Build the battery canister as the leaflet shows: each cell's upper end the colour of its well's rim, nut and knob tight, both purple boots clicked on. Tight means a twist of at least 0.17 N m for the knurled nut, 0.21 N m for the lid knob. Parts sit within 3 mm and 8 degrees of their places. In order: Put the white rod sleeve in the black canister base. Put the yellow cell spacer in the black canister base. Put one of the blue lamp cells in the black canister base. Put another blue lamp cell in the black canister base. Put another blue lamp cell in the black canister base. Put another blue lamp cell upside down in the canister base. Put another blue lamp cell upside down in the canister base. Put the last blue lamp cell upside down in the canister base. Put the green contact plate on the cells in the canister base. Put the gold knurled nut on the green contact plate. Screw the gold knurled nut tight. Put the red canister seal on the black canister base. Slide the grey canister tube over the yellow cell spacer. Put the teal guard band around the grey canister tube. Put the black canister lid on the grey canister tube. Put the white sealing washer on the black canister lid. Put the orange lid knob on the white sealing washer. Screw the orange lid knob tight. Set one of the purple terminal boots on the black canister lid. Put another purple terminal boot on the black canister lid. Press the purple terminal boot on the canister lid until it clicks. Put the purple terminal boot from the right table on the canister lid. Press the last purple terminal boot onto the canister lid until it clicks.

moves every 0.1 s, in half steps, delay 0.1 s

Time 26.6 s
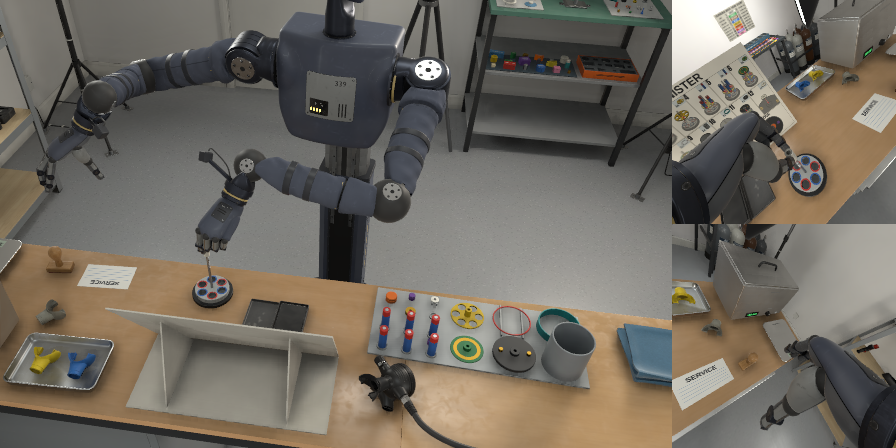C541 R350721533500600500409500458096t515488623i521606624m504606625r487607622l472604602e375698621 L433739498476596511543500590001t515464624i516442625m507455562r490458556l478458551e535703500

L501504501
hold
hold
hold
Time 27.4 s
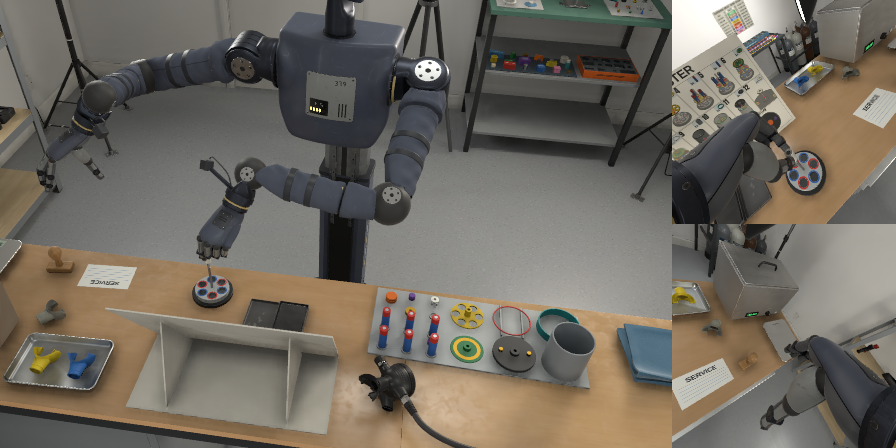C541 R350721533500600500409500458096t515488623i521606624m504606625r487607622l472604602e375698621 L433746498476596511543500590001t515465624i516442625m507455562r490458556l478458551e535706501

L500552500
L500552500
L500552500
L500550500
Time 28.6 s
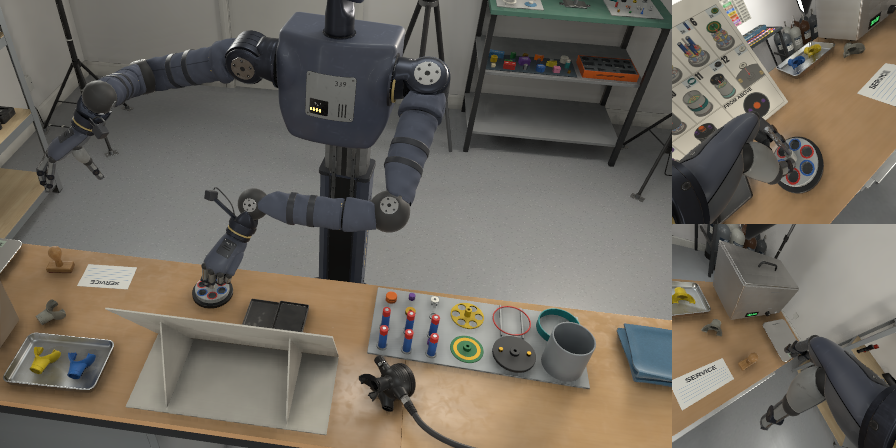C541 R350721533500600500409500458096t515488623i521606624m504606625r487607622l472604602e375698621 L433766498476596511543500590006t515468624i516439625m507455562r490458556l478458551e536716506

Li499496500m500502507r500501504l501502505
Lt500502500m500501504r500501507l500501504
Li500499500m500500506l500501503
Lm500500505r500500504l500500502
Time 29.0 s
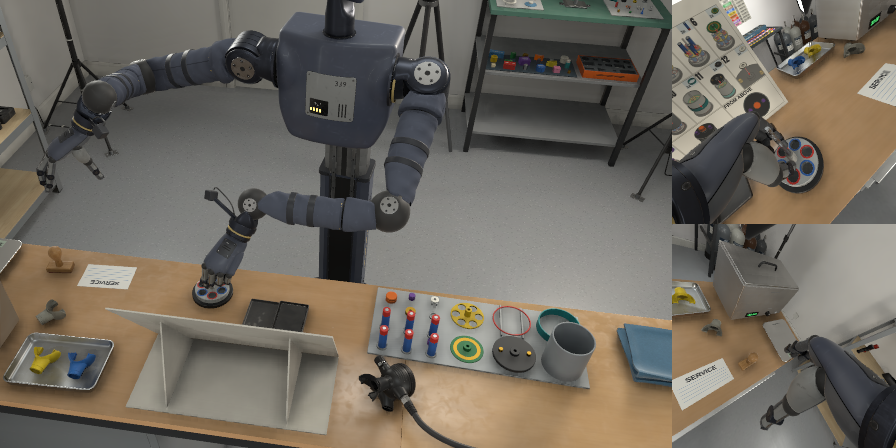C541 R350721533500600500409500458096t515488623i521606624m504606625r487607622l472604602e375698621 L433766498476596511543500590011t515472624i515434625m507456568r490459562l478460555e536716506

Lm500500505r500500502
Lr500500502l501500502
Lm499500502
Ll500500502
Lr500500501
Ll500500501
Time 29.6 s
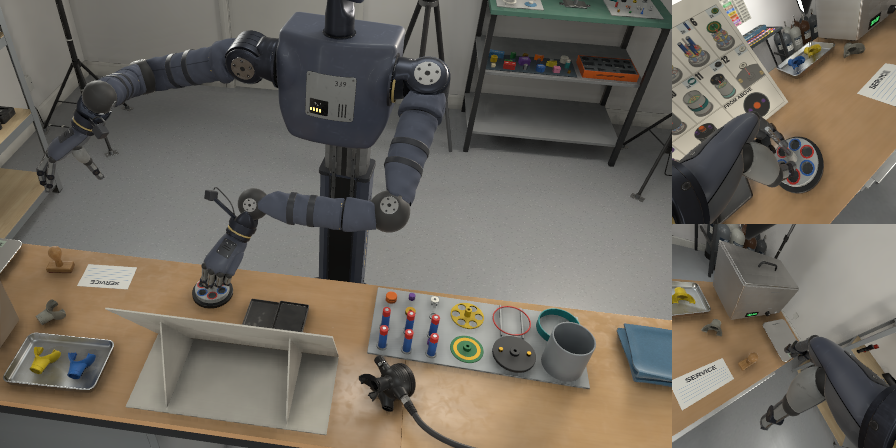C541 R350721533500600500409500458096t515488623i521606624m504606625r487607622l472604602e375698621 L433766498476596511543500590011t515472624i515434625m506457574r490459565l478460558e536716506

L503496500e500492494
L510476499
L527458497t500503500i500498500
L561468493500502500500
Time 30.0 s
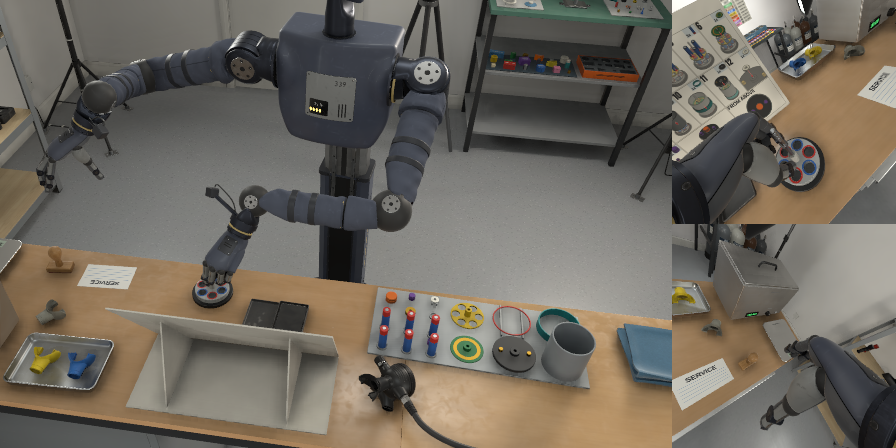C541 R350721533500600500409500458096t515488623i521606624m504606625r487607622l472604602e375698621 L435762498476596511543500590011t515472624i515434625m506457574r490459566l478460559e537714504

L594490491500504500500i500498500e593494478
L611502489e609494483
L614502489501504499500e612492491
L610502491501506499500e613490501
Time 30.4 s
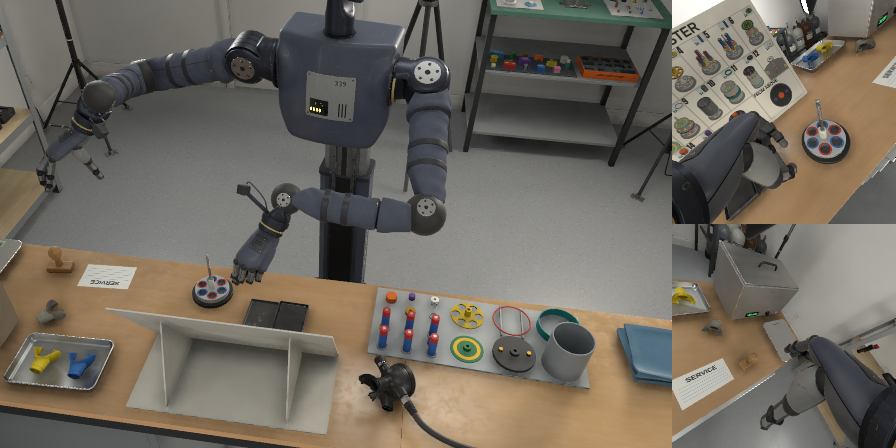C541 R350721533500600500409500458096t515488623i521606624m504606625r487607622l472604602e375698621 L455760495476596511544501590015t515475624i515432625m506457574r490459566l478460559e555713500

L608502492e614484508
L610502491500504500500e612478515
L610502491e612474520
L610500491501504499500
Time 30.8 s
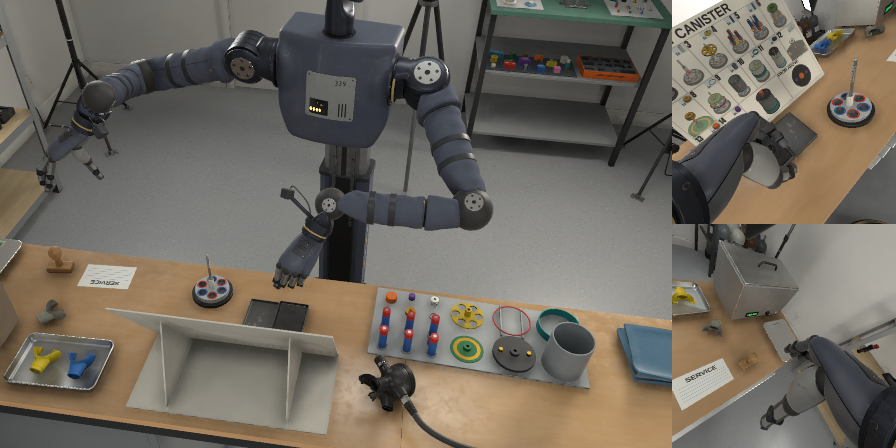C541 R350721533500600500409500458096t515488623i521606624m504606625r487607622l472604602e375698621 L480760493477597512547501588015t515475624i515432625m506457574r490459566l478460559e581709501

L608500489501504499500
L608502489500504500500
L610502491500504500500
L610500491501504499500e589444555
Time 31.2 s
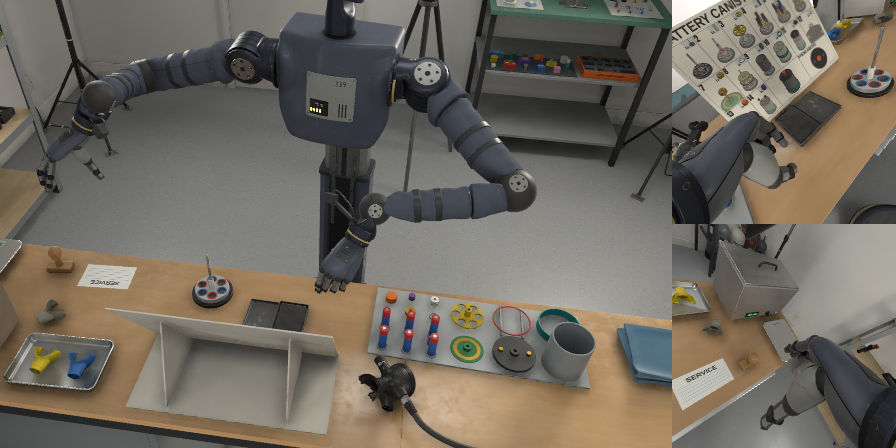C541 R350721533500600500409500458096t515488623i521606624m504606625r487607622l472604602e375698621 L504760491477597512550501587015t515475624i515432625m506457574r490459566l478460559e605702510

L608500489500504500500
L608502489501504501500
L610502491
L610500491500504500500
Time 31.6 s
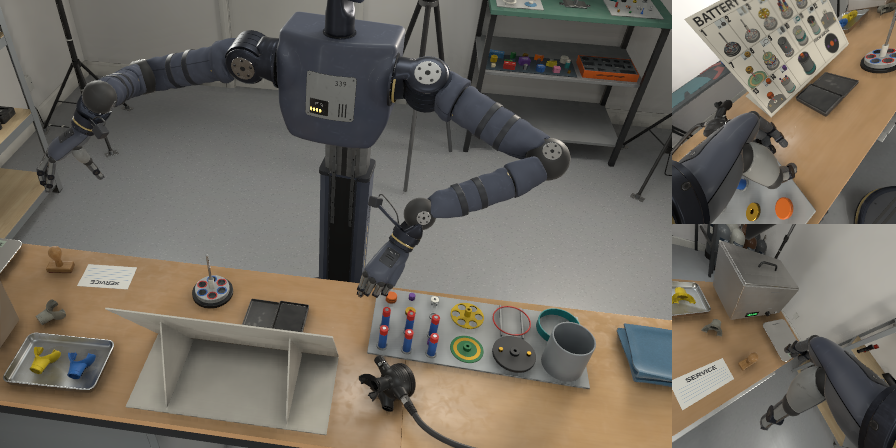C541 R350721533500600500409500458096t515488623i521606624m504606625r487607622l472604602e375698621 L529760488477596514552500585015t515475624i515432625m506457574r490459566l478460559e624690523

L608500489
L608502489501504499500
L608502489501504499500
L608502489500504500500
